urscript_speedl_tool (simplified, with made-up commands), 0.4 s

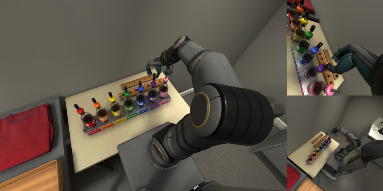R 48 454 436, -1 100 -1, -82 0 57, 24, tips 13 21 104, 18 57 105, 3 58 105. Base. Camera 734, 0 83 56, 100 0 0

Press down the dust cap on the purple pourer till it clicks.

speedl(in_tool([-0.002, 0.029, 0.017, 0.00, 0.00, 0.00]), a=5)
rq_move(178)
set_thumb([0.000, 0.000, 0.000])
set_index([0.000, 0.000, 0.000])
set_middle([0.002, -0.001, 0.000])
set_base([0.000, 0.000, 0.000])
